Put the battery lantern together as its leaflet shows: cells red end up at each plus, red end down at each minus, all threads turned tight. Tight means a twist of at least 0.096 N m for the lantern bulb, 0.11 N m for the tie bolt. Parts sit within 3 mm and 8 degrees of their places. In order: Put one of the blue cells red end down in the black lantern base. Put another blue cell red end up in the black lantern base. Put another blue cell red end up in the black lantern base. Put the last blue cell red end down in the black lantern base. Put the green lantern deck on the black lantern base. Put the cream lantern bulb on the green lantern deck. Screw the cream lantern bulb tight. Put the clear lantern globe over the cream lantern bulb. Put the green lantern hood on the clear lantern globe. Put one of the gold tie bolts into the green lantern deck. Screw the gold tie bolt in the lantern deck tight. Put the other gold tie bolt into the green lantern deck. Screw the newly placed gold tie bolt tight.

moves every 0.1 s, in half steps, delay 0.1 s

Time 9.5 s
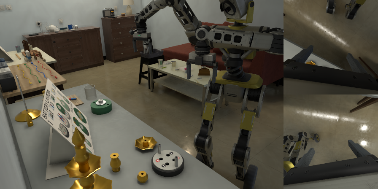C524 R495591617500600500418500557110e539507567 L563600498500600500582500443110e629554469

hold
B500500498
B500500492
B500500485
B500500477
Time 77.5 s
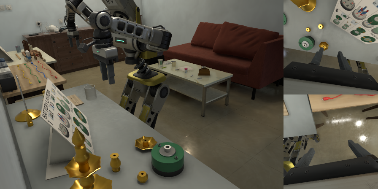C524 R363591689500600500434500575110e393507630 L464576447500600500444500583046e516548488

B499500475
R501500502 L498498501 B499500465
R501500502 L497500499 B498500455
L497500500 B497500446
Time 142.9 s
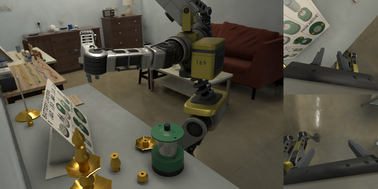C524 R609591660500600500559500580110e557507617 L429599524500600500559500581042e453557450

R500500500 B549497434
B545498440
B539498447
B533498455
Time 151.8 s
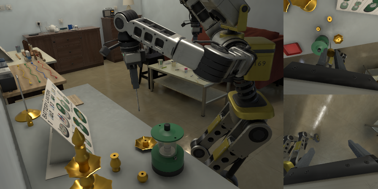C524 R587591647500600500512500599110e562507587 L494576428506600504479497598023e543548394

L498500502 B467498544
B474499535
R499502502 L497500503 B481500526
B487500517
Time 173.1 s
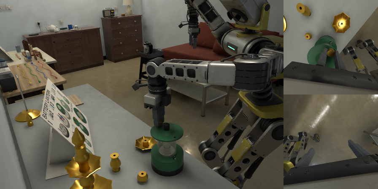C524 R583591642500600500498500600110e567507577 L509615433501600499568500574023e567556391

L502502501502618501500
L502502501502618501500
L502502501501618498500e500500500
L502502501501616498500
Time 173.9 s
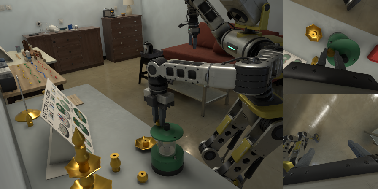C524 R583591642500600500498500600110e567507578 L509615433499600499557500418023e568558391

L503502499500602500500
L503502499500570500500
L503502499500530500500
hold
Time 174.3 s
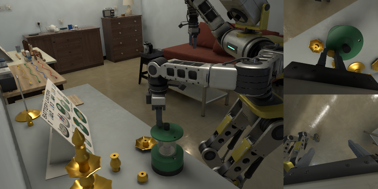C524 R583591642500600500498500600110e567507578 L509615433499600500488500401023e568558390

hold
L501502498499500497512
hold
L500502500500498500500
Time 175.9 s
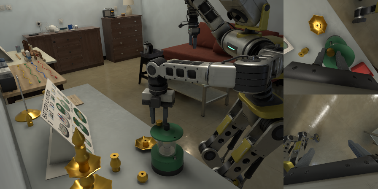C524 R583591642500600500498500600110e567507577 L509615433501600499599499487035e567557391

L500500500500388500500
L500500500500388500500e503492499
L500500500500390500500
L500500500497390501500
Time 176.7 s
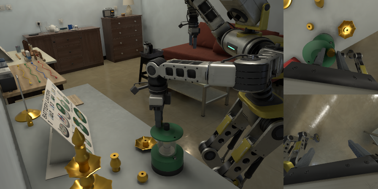C524 R583591642500600500498500600110e567507578 L509615433501600500511500599035e567556391

L500498500500390500500
L500500500498388499500
L500500500498388499500
L500500500499390502500e499490502
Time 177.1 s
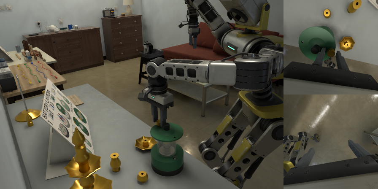C524 R583591642500600500498500600110e567507577 L509615433501600500432501574035e567555391

L500500500499390502500
L502500501500394500500
L500500500500410500500
L500500500498432499500
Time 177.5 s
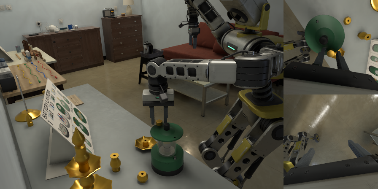C524 R583591642500600500498500600110e567507577 L509615433500600500400500499035e568554391

L500500500500462500500
hold
hold
L500500500500502500465
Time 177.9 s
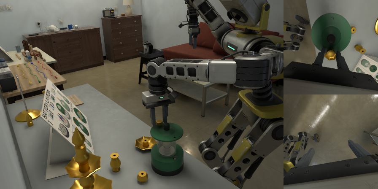C524 R583591642500600500498500600110e567507577 L509615433500600500406500467035e568554391

hold
hold
hold
hold
L500500500500524500500
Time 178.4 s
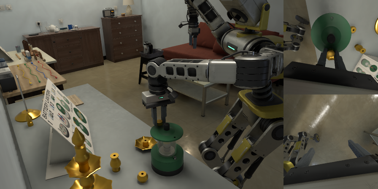C524 R583591642500600500498500600110e567507578 L509615433500600500405500468023e568554391

L498502499500564500500
L498502499501594498500
L498502499500608500500e497498503
L498502499500614500500
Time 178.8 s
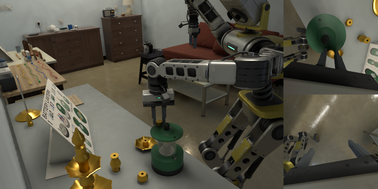C524 R583591642500600500498500600110e567507577 L509615433501600500400501510023e567555391

L497502501500616500500
L497502501500618500500
L497502501500618500500
L497502501500616500500
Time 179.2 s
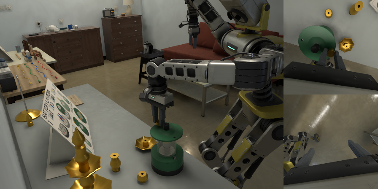C524 R583591642500600500498500600110e567507577 L509615433501600499454501589023e567555391

L499502502500616500500e500498500
L499502502502618501500
L499502502503618499500
L499502502501616498500
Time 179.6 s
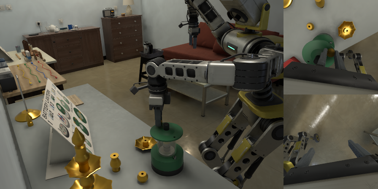C524 R583591642500600500498500600110e567507577 L509615433500600500530500595023e567555391

L501502503500616500500
L501502503502618501500e500500500
L501502503503618499500
L501502503501616498500
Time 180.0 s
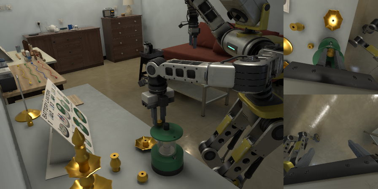C524 R583591642500600500498500600110e567507578 L509616433500600499593500536023e567556391

L501502503501616498500
L502502501503618499500
L502502501503618499500e500498500
L502502501501618498500
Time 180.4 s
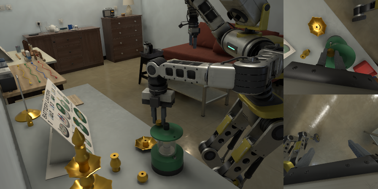C524 R583591642500600500498500600110e567507577 L509616433500600500586500450023e567558391

L500502500501616498500
L500502500501610498500
L501502498501602498500
L500502500500572500500
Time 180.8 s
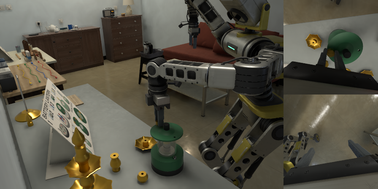C524 R583591642500600500498500600110e567507577 L509616433500600500517500401023e567558391

L500502500500530500500
hold
hold
L500502500500500500512
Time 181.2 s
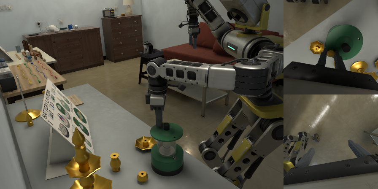C524 R583591642500600500498500600110e567507578 L509616433500600500484500401023e567558391

hold
hold
hold
L500500500500490500500
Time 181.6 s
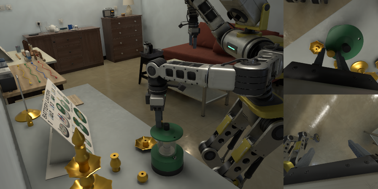C524 R583591642500600500498500600110e567507578 L509616433501600500484500401035e567559391

L500500500500456500500e497492503
L500498500500420500500
L498498499500396500500
L498500499500386500500
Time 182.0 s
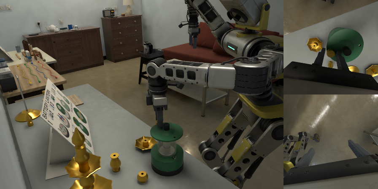C524 R583591642500600500498500600110e567507577 L509616433501600500516500401035e567558391

L500500500498384499500
L499498502498384499500e499492502
L499500502499384502500
L500500500499384502500
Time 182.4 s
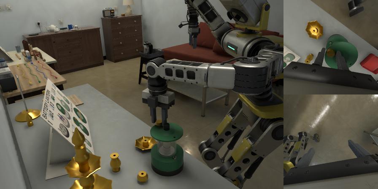C524 R583591642500600500498500600110e567507577 L509616433501600500592499460035e567557391

L500500500500382500500
L500500500500382500500e497492503
L500500500498384499500
L500500500498384499500
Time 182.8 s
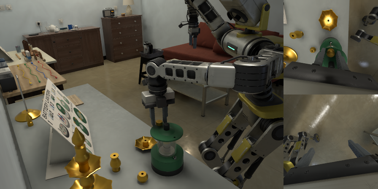C524 R583591642500600500498500600110e567507577 L509616433501600500593499537035e567556391

L500500500499384502500
L500500500499384502500
L500500500500382500500e499492502
L500500500500382500500
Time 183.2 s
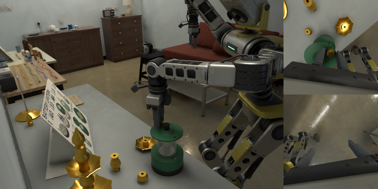C524 R583591642500600500498500600110e567507577 L509616433500600500530500595035e567556391

L500498500498384499500
L500500500498384499500
L500500500499382502500
L500500500499382502500e499490502
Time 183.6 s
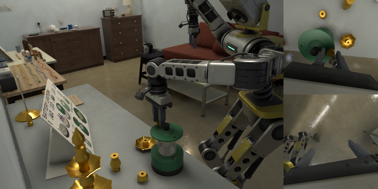C524 R583591642500600500498500600110e567507577 L509616433501600500444501583035e567555391

L500500500500384500500
L500500500500386500500
L500500500498394499500
L500500500498410499500
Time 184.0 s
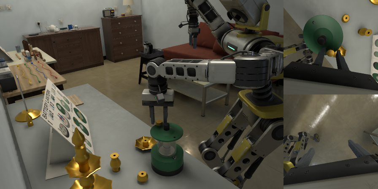C524 R583591642500600500498500600110e567507577 L509616433500600500400500509035e567554391

L500500500500448500500
hold
hold
L500500500500500500465
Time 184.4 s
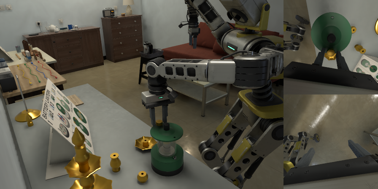C524 R583591642500600500498500600110e567507577 L509616433501600500406500467035e567554392

hold
hold
hold
L500500500500502500500
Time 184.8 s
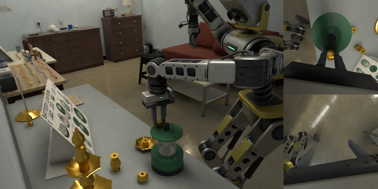C524 R583591642500600500498500600110e567507577 L509616433501600500406500467023e567554392

L500500500500528500500
L500502500500568500500
L500502500500598500500e500500500
L500502500501610498500
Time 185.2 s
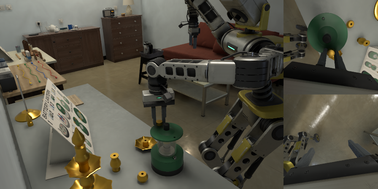C524 R583591642500600500498500600110e567507577 L509616433500600500400500501023e567554391

L500502500501616498500
L500502500501618498500
L500502500503616499500
L500502500503616499500e500500500
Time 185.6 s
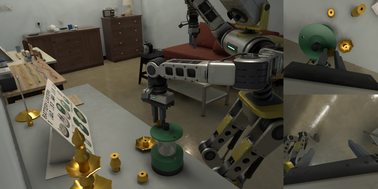C524 R583591642500600500498500600110e567507578 L509616433501600499437501578023e567555391

L498502499500618500500
L498502499500618500500
L498502499502616501500
L500502500502616501500
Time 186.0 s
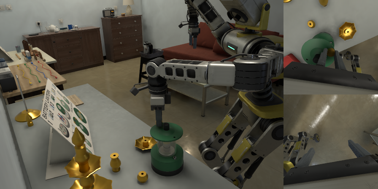C524 R583591642500600500498500600110e567507578 L509616433501600499532500595023e567556391

L500502500502618501500e500500500
L497502501503618499500
L497502501501616498500
L500502500503616499500
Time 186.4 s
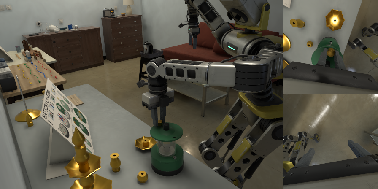C524 R583591642500600500498500600110e567507577 L509616433501600499590500544023e567556391

L500504500503618499500
L500504500501618498500e500500500
L499504502501616498500
L499504502501616498500
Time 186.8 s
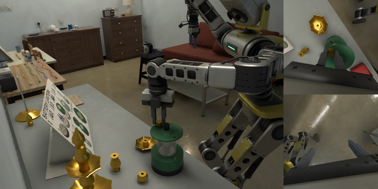C524 R583591642500600500498500600110e567507577 L509616433500600500590500457023e567557391

L499504502501614498500
L500504500501606498500e500502500
L500504500501590498500
L500504500500568500500
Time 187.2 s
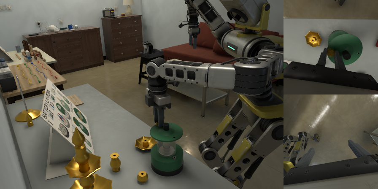C524 R583591642500600500498500600110e567507578 L509616433500600500530500405023e567558391

L500504500500556500500
L500504500500554500500
L500504500501540498500
L500504500501518498500
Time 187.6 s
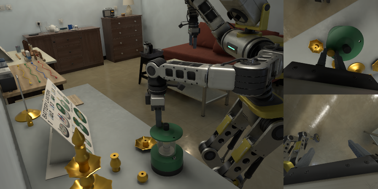C524 R583591642500600500498500600110e567507577 L509616433500600500488500401024e567558391

hold
hold
L502504501500500500517
hold
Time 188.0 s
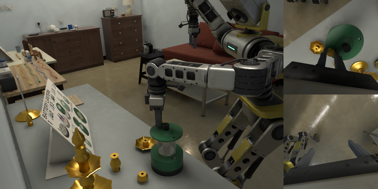C524 R583591642500600500498500600110e567507577 L509616433501600500484500401024e567559391

hold
hold
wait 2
L500480500
L504458506500504500500e502480501
